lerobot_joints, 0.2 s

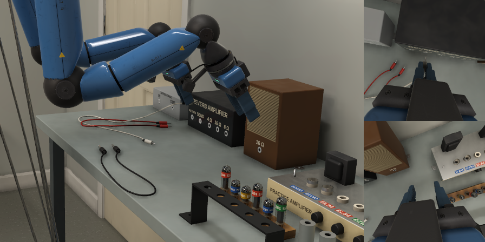R joints 20 -3 122 6 -87 -10, 494 -341 1048, 54 -8 -84, -15 -99 0, 50. L joints -15 11 94 -7 -78 15, 586 109 969, 45 0 -89, 1 -100 0, 9. Torso joints 811. Base. Camera -308 -1471 1392, 47 84 -26, 88 -48 4
{"right_j1.pos": 20.0, "right_j2.pos": -2.9, "right_j3.pos": 122.3, "right_j4.pos": 6.1, "right_j5.pos": -86.9, "right_j6.pos": -9.7, "right_grip.pos": 53, "left_j1.pos": -14.8, "left_j2.pos": 10.6, "left_j3.pos": 93.7, "left_j4.pos": -6.9, "left_j5.pos": -78.3, "left_j6.pos": 15.1, "left_grip.pos": 10, "t1.pos": 811.4, "forward.pos": 0.0, "left.pos": 0.0, "turn_left.pos": 0.0}

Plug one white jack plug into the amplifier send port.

{"right_j1.pos": 20.0, "right_j2.pos": -3.0, "right_j3.pos": 122.4, "right_j4.pos": 6.1, "right_j5.pos": -86.9, "right_j6.pos": -9.7, "right_grip.pos": 53, "left_j1.pos": -14.8, "left_j2.pos": 10.1, "left_j3.pos": 91.1, "left_j4.pos": -7.0, "left_j5.pos": -75.3, "left_j6.pos": 15.5, "left_grip.pos": 0, "t1.pos": 811.3, "forward.pos": -0.1, "left.pos": -0.1, "turn_left.pos": 0.0}
